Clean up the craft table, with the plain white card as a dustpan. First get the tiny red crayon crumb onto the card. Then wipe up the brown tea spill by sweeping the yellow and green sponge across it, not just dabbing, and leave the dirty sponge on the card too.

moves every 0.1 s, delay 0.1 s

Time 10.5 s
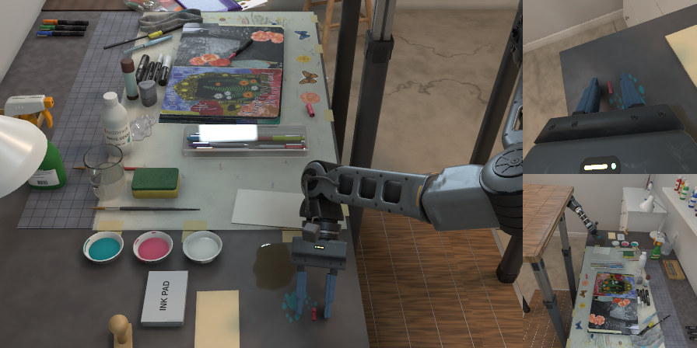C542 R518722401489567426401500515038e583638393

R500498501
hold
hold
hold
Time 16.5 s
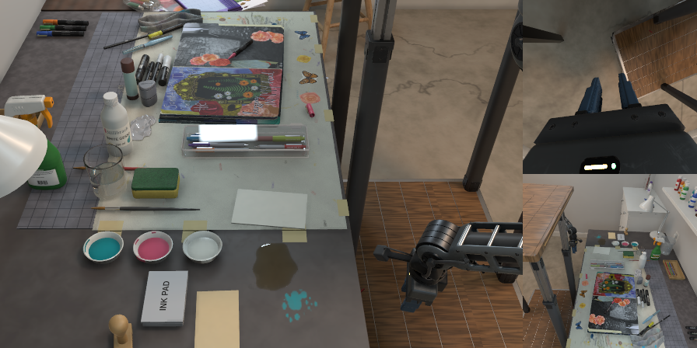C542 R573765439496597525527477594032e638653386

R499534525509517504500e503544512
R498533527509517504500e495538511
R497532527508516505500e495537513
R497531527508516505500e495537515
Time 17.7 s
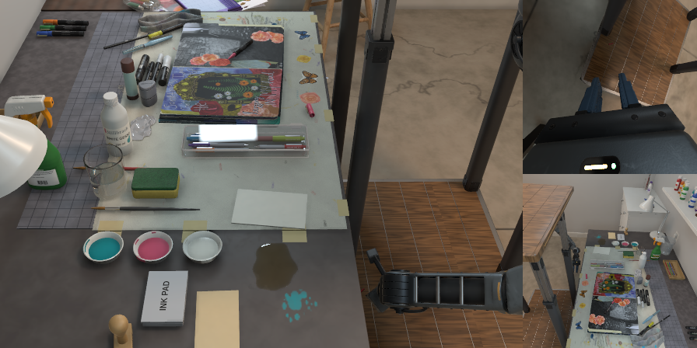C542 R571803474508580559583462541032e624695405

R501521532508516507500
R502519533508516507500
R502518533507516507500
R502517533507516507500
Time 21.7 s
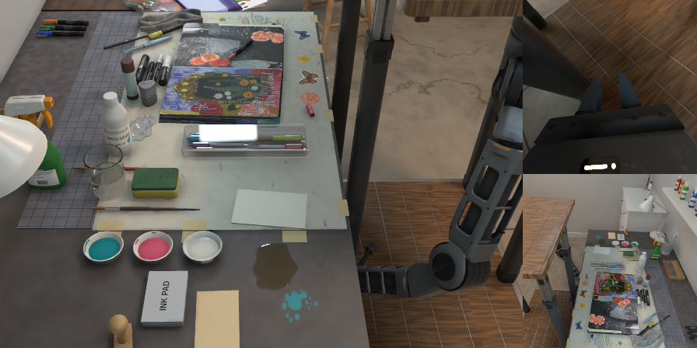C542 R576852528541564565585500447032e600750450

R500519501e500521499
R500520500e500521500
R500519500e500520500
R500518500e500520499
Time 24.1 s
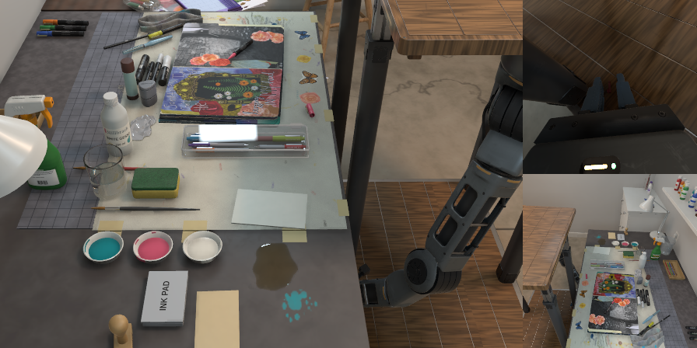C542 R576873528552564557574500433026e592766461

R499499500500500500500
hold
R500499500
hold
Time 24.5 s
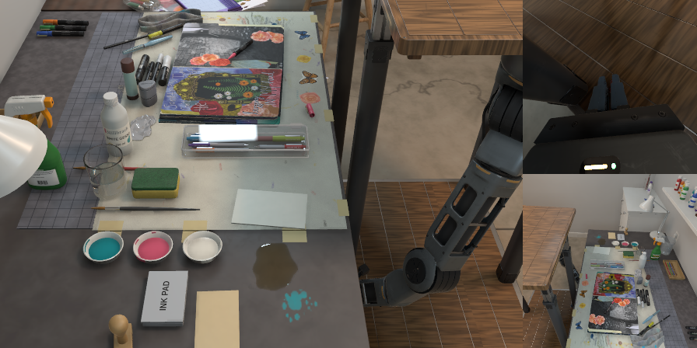C542 R576873528552564557574500433006e592766461

R500499500500500500497
hold
hold
R500498500
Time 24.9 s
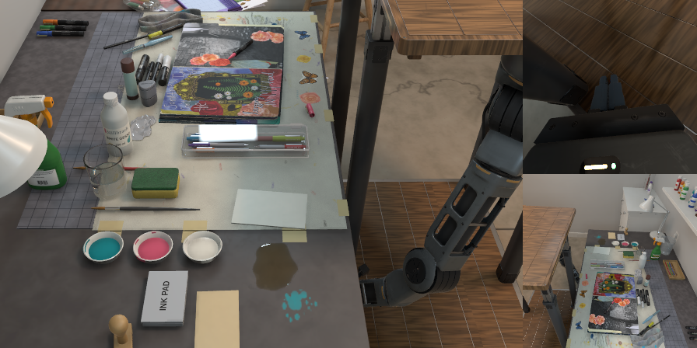C542 R576873528552564557574500433006e592766461

R500494500500500500506e501494500
R500487500e501487501
R500480500e501481500
R500475500e501479496
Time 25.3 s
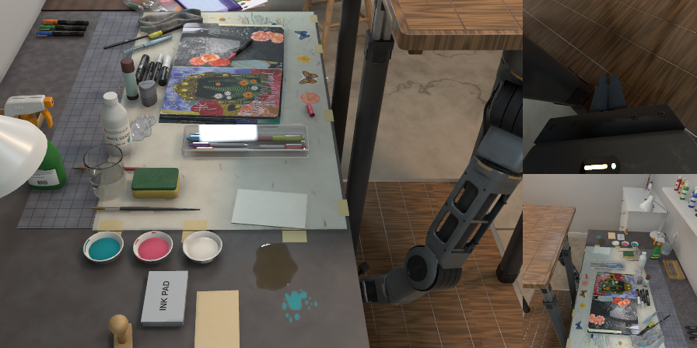C542 R576868528552564557574500433006e592761461

R500474500e502478494
R500475500e501479496
R500479500e500479500
R500480500e500480501
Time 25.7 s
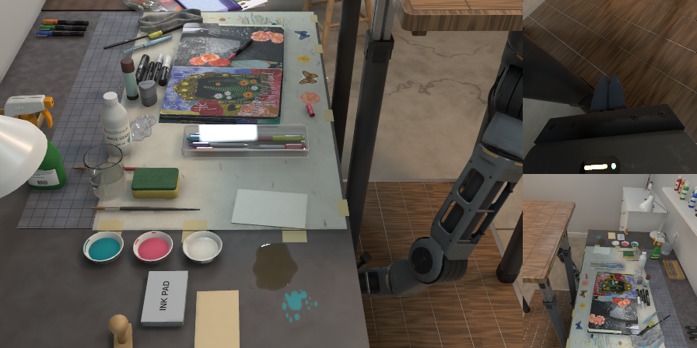C542 R576857528552564557574500433006e592752459

R500478501e501480500
R500479501e500480500
R500480500e500480500
R500481500e500480501
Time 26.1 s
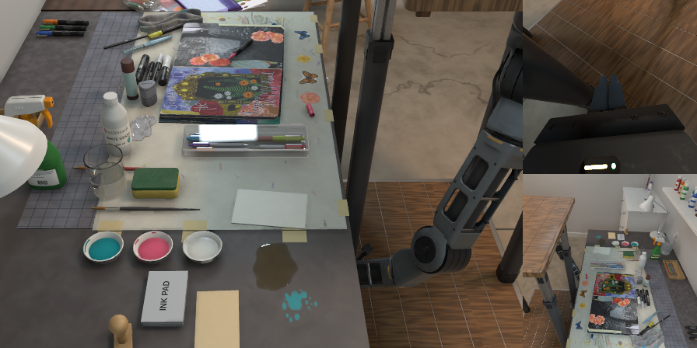C542 R576849528552564557574500433006e592744459

R500480500e500480501
R500479501e500480500
R500479500e500480500
R500480500e500480500
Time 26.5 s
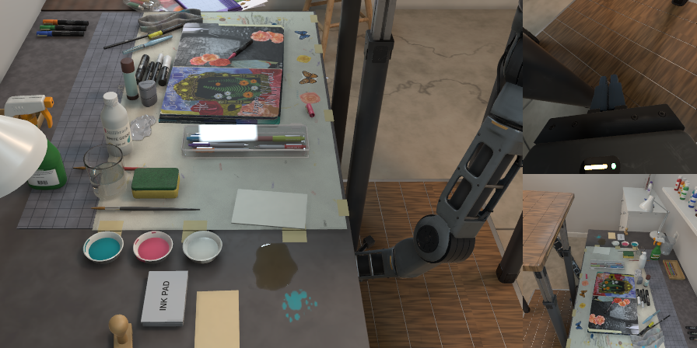C542 R576840528552564557574500433006e592735459

R500480500e500480500
R500481500e500480501
R500485501e499481506
R501491501e499487507
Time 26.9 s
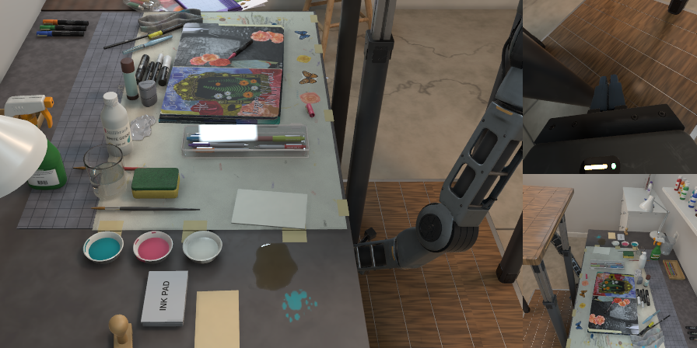C542 R576833528552564557574500433006e592727460

hold
hold
hold
hold
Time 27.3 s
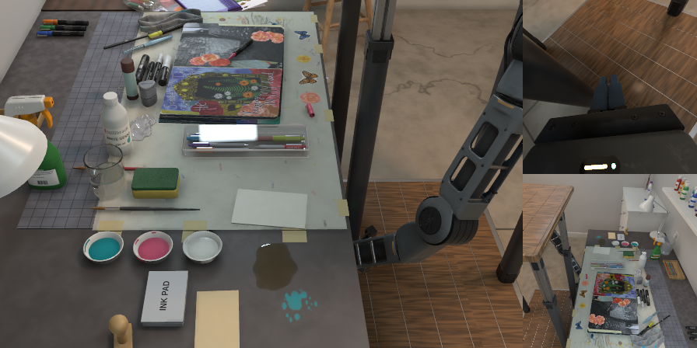C542 R576833528552564557574500433006e592726461

R500496495499497499500
R500492488499494498500
R499487480499490496500
R500483473499487493500
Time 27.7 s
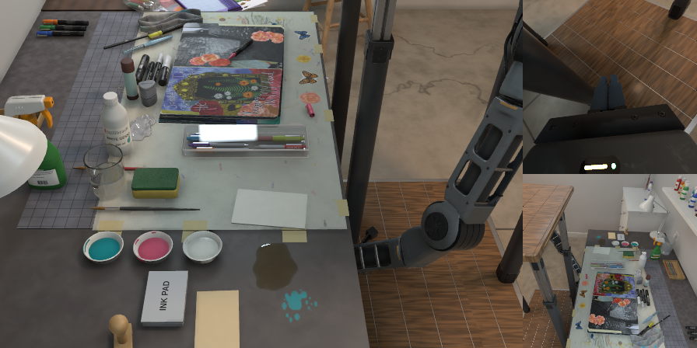C542 R576830523548563560579497439006e596725454

R501480469499485492500
R501478467498483493500
R502477467498483493500
R502476467498483493500
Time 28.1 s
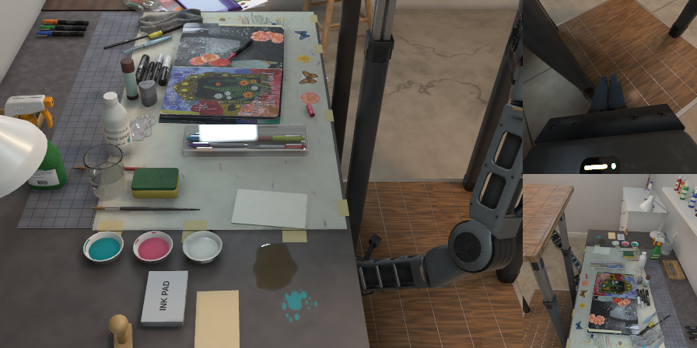C542 R576821507538561570592485463006e607721437

R501473466498483493500
R501471466497483493500
R499468466496484493500
R498464466496484493500e529475467
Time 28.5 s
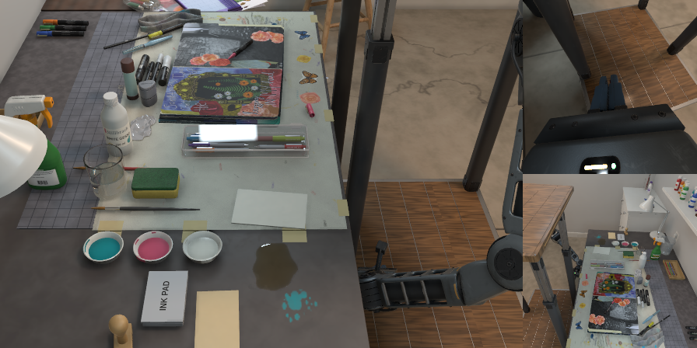C542 R576810494527561574596476485006e618712421

R497461466495484493500e528472468
R496459466494484493500e526469469
R495457467494485493500
R494455468493485493500
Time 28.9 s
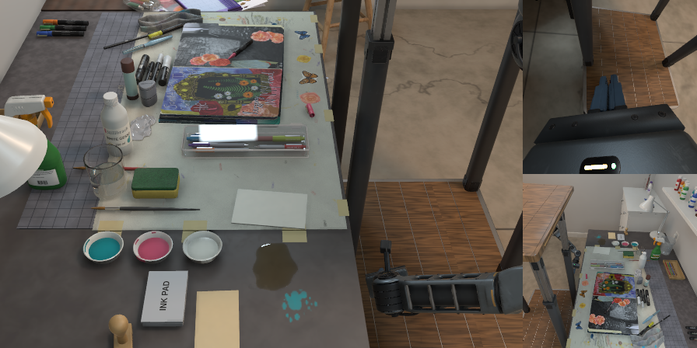C542 R575793480516566574593466511006e630698408

R494454471493486493500
R494454472493486494500
R494454474492486494500
R493452474492486494500
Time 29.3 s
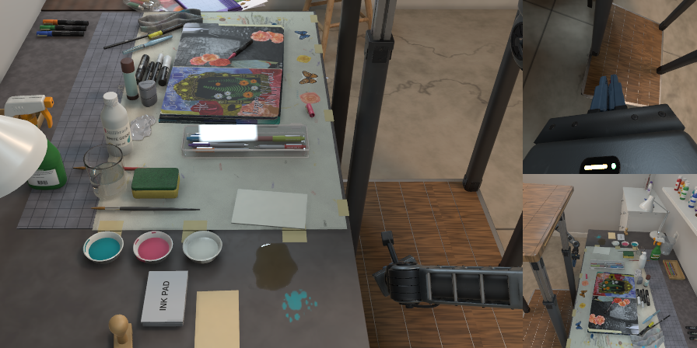C542 R572771467506574567584460537006e636681396

R492451476492486494500e511459482
R492451477492486494500e510458484
R491451478491485494500e506457486
R489451480491485494500
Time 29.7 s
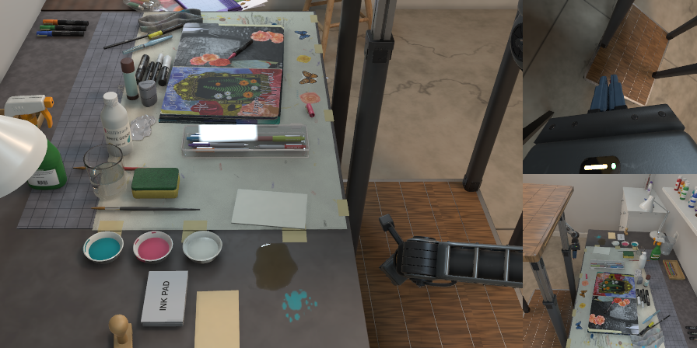C542 R569753458500581558572459557006e640662389

R487452482492485494500
R485454484492485495500
R483455486492484495500
R481457488491484496500
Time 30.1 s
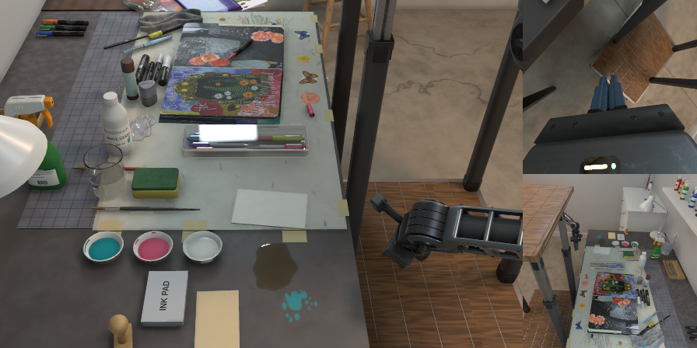C542 R563734450494588547553463576006e638644385

R478460490491484497500
R474462492491484498500
R469466495492484499500
R465470499492484500500
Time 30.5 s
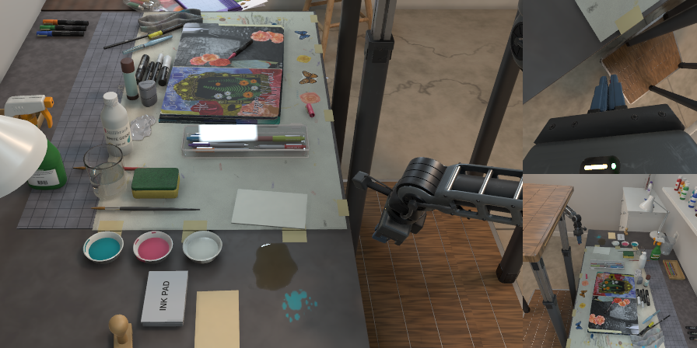C542 R550716447487594531529474592006e630630384

R462476502492484502500
R461480504491484504500
R460484507491484505500
R459487509492484506500
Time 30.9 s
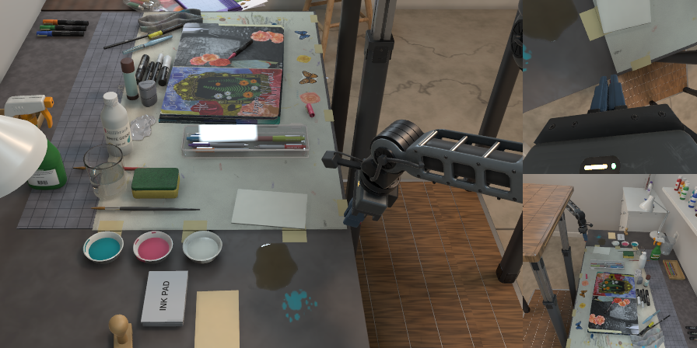C542 R533709449476596514508487599006e614624385

R460491512492484508500
R462494513492485509500
R463496515493486510500
R464497516493486511500
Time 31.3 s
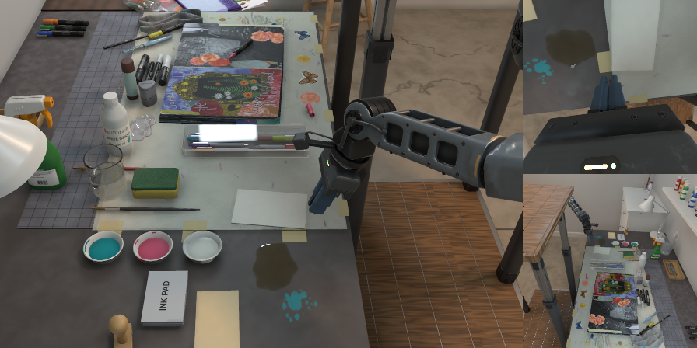C542 R518707454464593500490496599006e596628388

R467498517493486512500
R468499518493487512500
R470500518493488513500e458519520
R471501518494488514500e460520522
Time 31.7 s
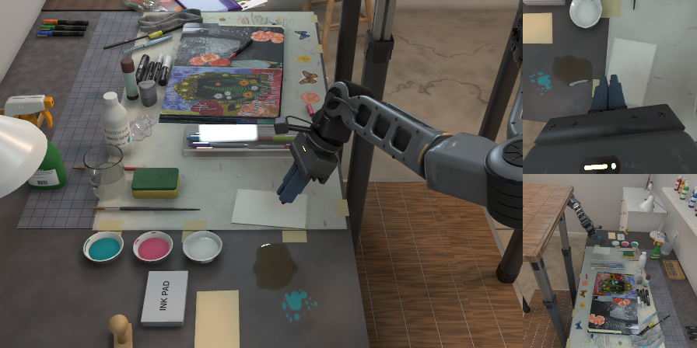C542 R504707461450585483471503596006e578636396

R473502518494489514500
R475503518494490514500
R476507516495490514500
R479512514495491513500
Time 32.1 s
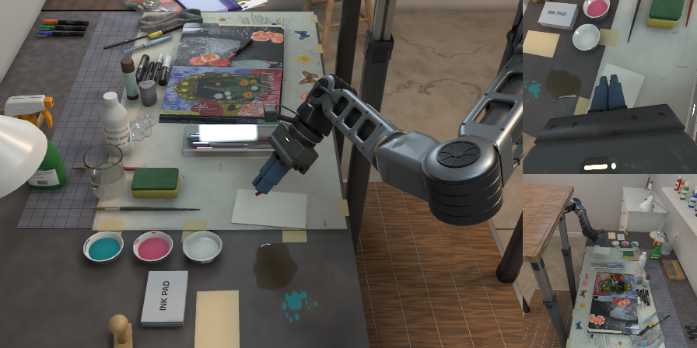C542 R493709468437571468456502590006e563646406

R485519509496495509500
R492523503498498505500e493518511
R497519500e499511504
R500512501500500500500e500507502
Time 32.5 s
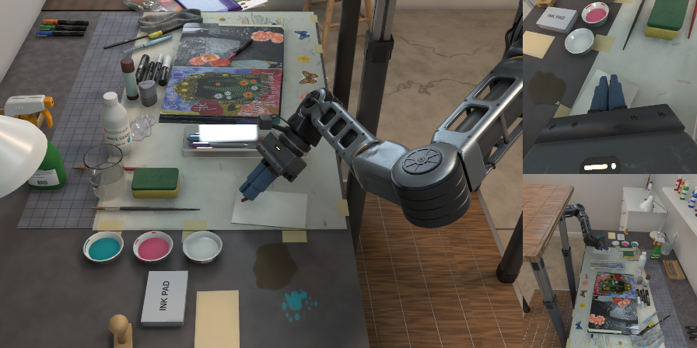C542 R488718470433564463452500588006e558654412

Re500503501
hold
hold
R500499501
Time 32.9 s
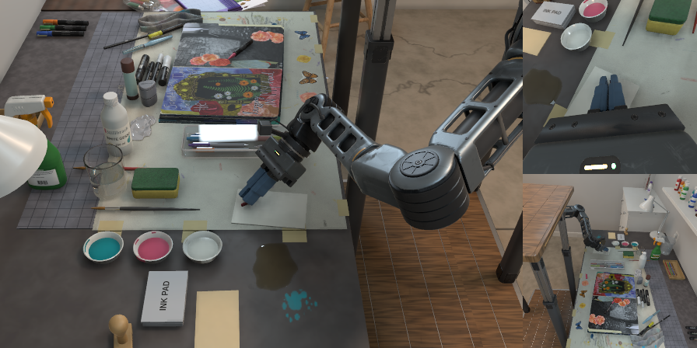C542 R488719470433564463452500587006e558655412

R500499501500500500540
R500499501500500500540
R501500500500500500540
R501500500500500500540
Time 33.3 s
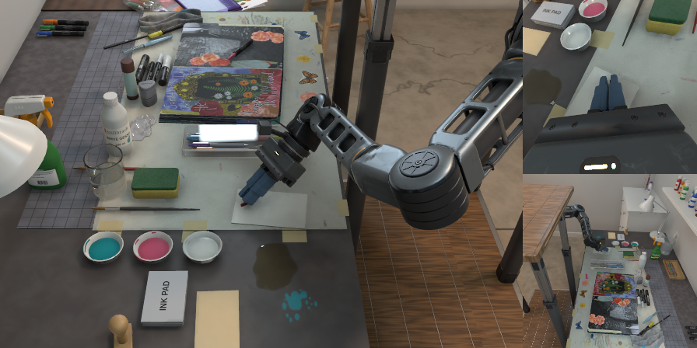C542 R488720470433564463451500587016e559655412

R500498501500500500540
R500496501500500500540
R500494501500500500540
R499488501500501500540
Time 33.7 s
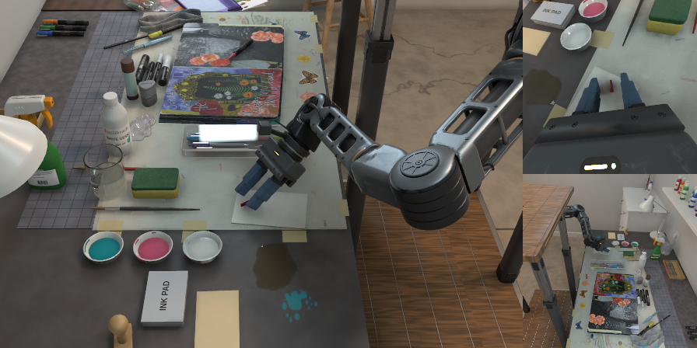C542 R488719470433564463451500587047e559655412

R496482502500502500540
R487476505499504501500
R477472509499508501500e493477501
R466477513500512501500e491477504
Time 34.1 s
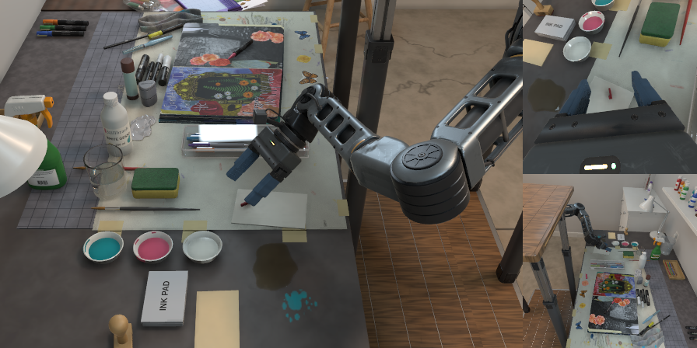C542 R482710472430563467457501590083e557649412

R458486516500515502500e492483504
R454494517500517502500e492491506
R453496517499517502500e490493509
R454498516499517502500e489495511
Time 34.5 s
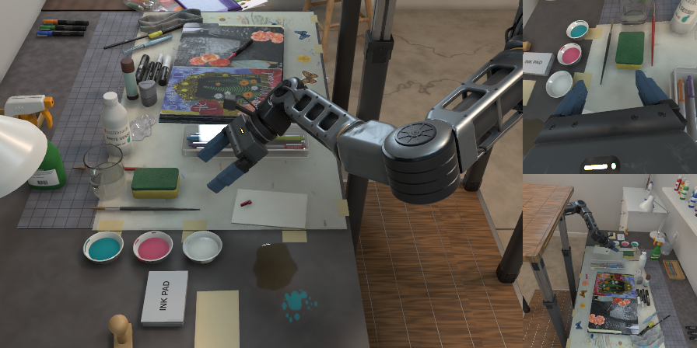C542 R463706479423562483479500598087e553643415

R457499516500516502500e490496510
R464502513500513501500e490500511
R471504510500510501500e491501510
R480505506500506501500
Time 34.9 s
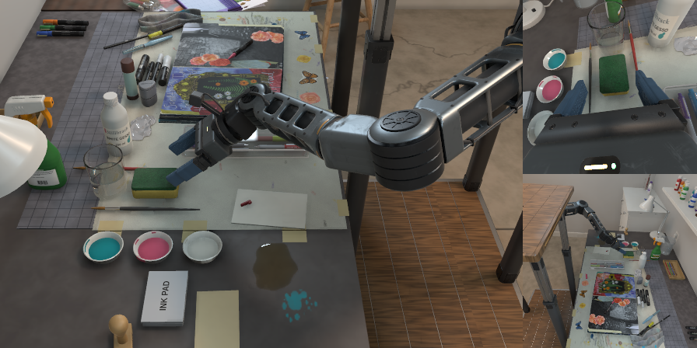C542 R447707485420561498498501600087e548642420

R489505503500503501500
R495502502
hold
hold
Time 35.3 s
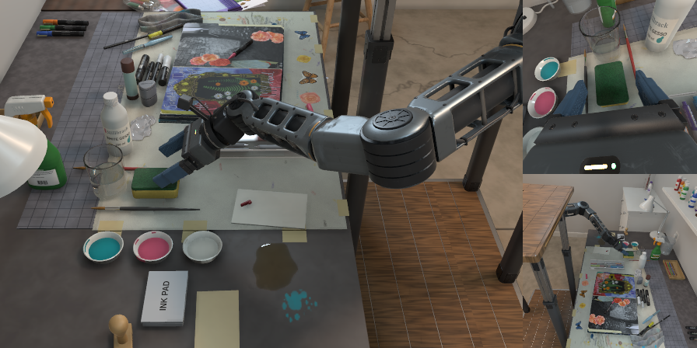C542 R444709485420560500501501600087e547643422

hold
hold
hold
R502498501
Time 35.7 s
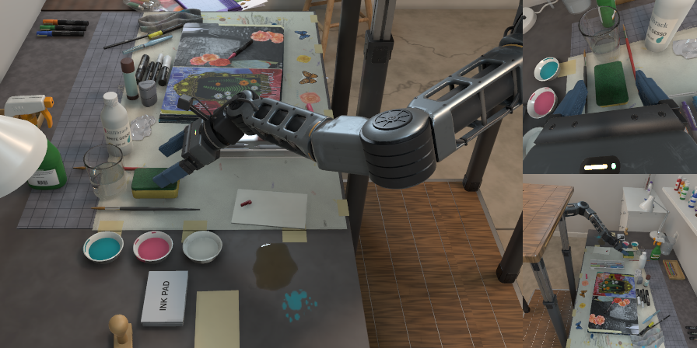C542 R444709485420560500501501600087e547644422

hold
hold
hold
R496503501
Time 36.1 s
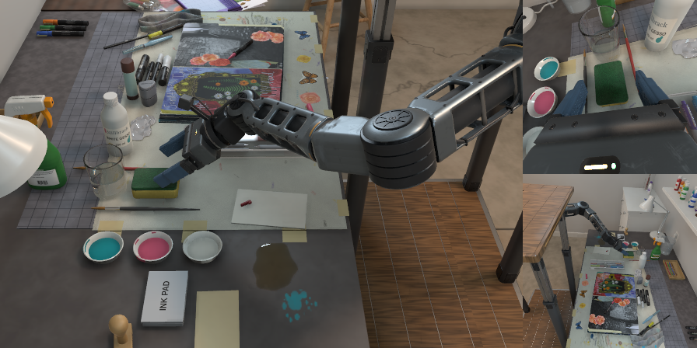C542 R444709485420560500501501600087e547644422

R491508501
R489514501
R489516500501500500500e495510509
R492515500
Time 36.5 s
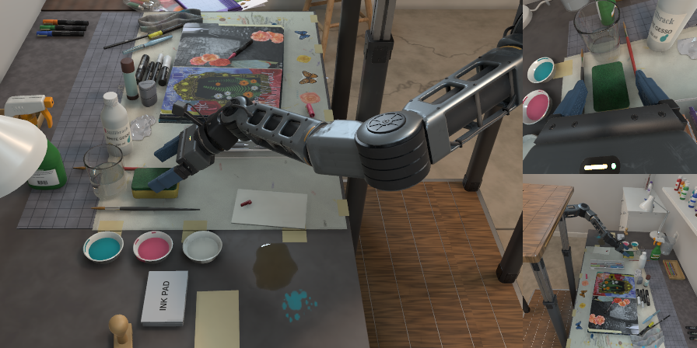C542 R439715486420560501501500600087e545648425

R496510500500500500500
R499505501
R501500501
hold
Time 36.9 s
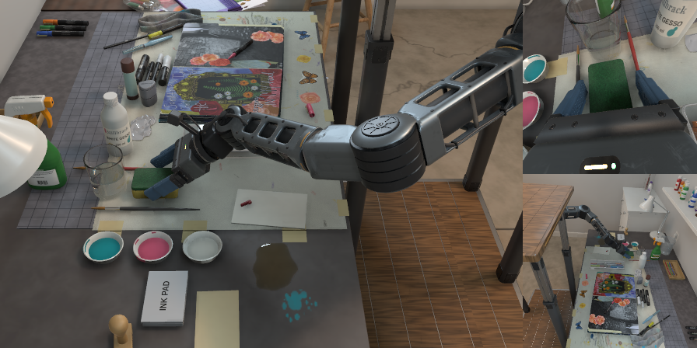C542 R438718486420560501501500600087e545650426

R501498500
hold
hold
R500498501500500500460
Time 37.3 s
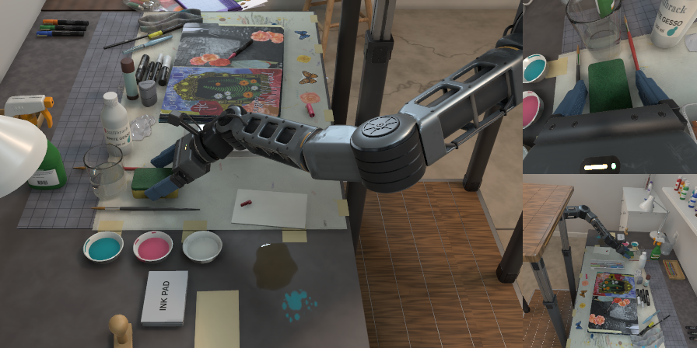C542 R438718485420560501501500600087e545650426

R500498501500500500460
R501498501500500500460
hold
R501498500500500500460
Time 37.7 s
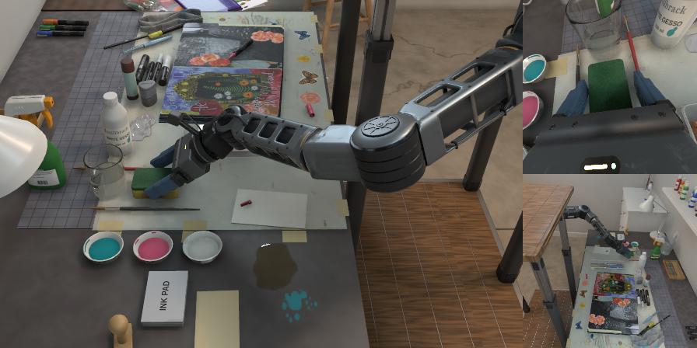C542 R438718485420560501501500600068e545650426

R501498501500500500466
hold
R501499501
hold
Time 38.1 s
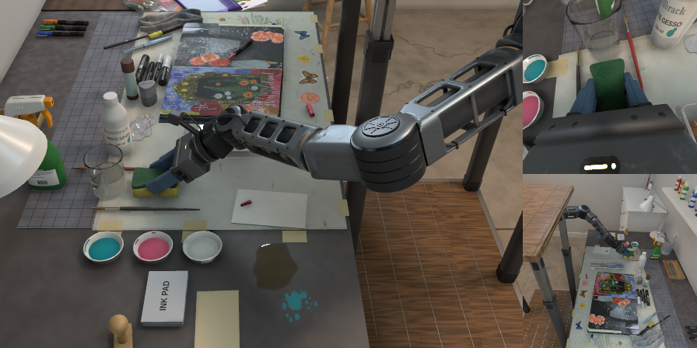C542 R438718485420560501501500600044e545650426

hold
hold
hold
R501500501499500500495
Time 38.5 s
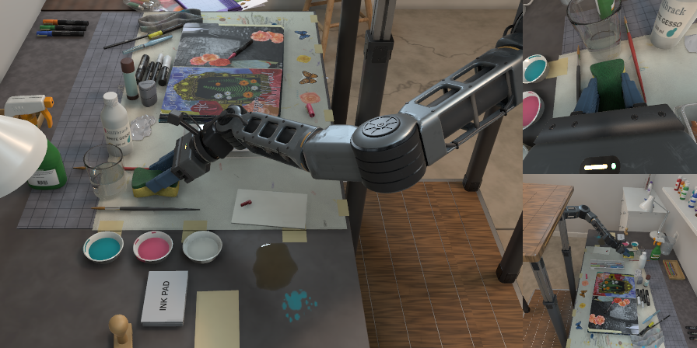C542 R438718485420560501501500600042e545650426

hold
hold
hold
R501492500500499500500
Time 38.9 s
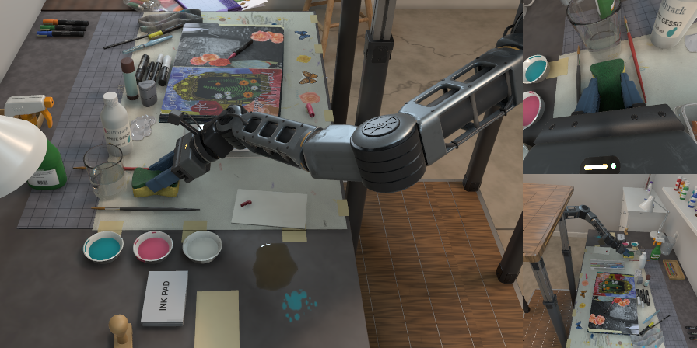C542 R438718485420560500501500600040e545650426

R503482497500498500500
R508472490500494500500e504482491
R514467483500490500496e506479488
R520476477500486500508e508488488
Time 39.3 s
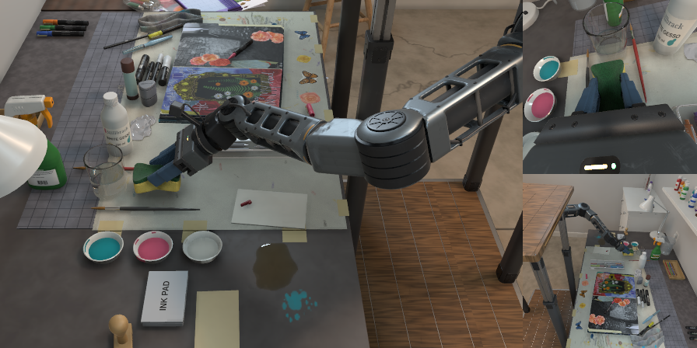C542 R441708481420560494492500600039e546643423

R523489472500483500500e509498489
R525496471500481500500e508503491
R526498470500481500490e508502491
R526498470499481500497
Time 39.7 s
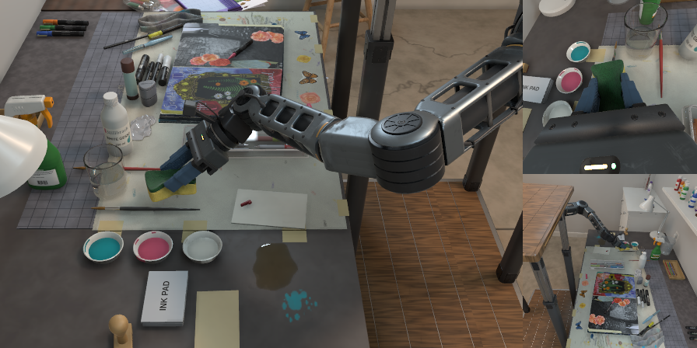C542 R452706469424560474467499594040e550643418

R526499470499481499500
R526500471500481499500
R526499470500481500500
R527498471499481500500
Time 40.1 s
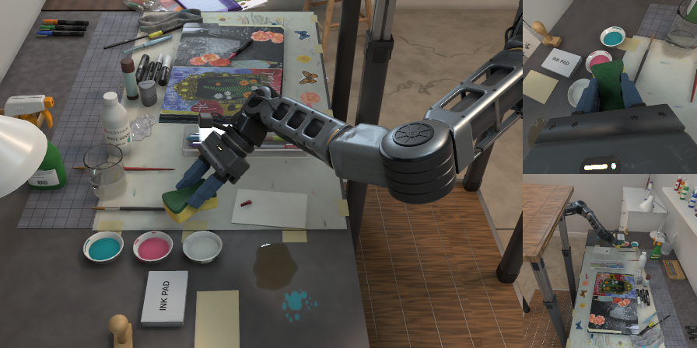C542 R463706454436560452440500580040e554645414

R527499471499481500500e507500493
R527499471500481500500e503490496
R527499471500481500500e500477497
R528499471500481499500e499472498
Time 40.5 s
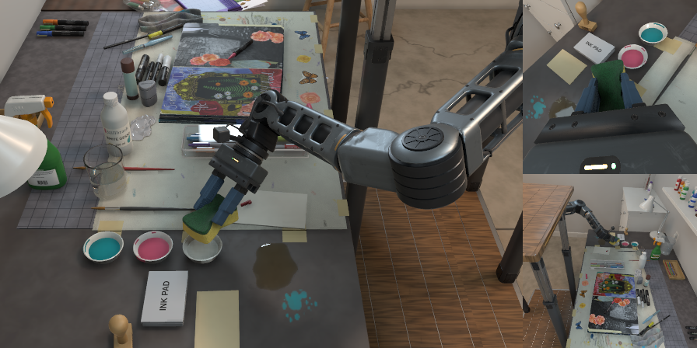C542 R473706443449560439423499564040e556641412

R528500472500482499500e499475499
R526505474499483500500e502490498
R524514477499484499500e501499499
R517523484500489499500e496503504
